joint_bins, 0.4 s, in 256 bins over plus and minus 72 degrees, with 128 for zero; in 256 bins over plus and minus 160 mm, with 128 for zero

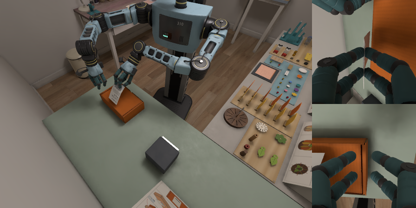R joints 81 51 -76 88 -96 89 -36, 548 -263 133, 10 8 -99, -30 -95 -11, 22, tips 19 -19 131, 19 19 131, -19 18 131, -19 -19 131. L joints 77 3 -84 96 -150 81 -105, 524 -133 173, 73 -24 -64, -61 19 -77, 0, tips 18 6 131, 19 -6 130, -19 -6 130, -19 6 130. Torso joints 658. Base. Camera 921 295 752, -52 -27 -81, -46 89 0

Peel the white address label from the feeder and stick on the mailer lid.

128 128 128 128 128 128 128 49 128 128 128 128 128 128 128 128 128 128 128 128 127 128 123 127 126 125 132 0 128 128 128 128 128 128 128 128 128 128 128 128 127 128 128 128
